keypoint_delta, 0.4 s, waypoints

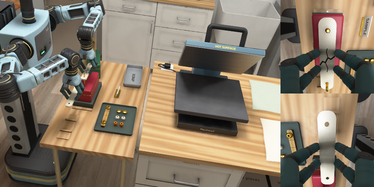R -254 920 1127, 0 100 0, -99 0 13, 25, tips 18 -20 131, 19 20 131, -19 20 130, -19 -20 130. L -213 902 1335, 0 100 0, 99 0 -13, 24, tips 19 20 130, 19 -20 131, -19 -20 131, -19 20 131. Base. Camera 1090, 5 61 79, 100 -9 0

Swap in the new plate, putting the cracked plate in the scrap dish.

R487475524485500502515500498t500508498i500486495m500486495r500515494 L505457505486500502515500498t500492498i500514496m500514496r500486496 B500500500
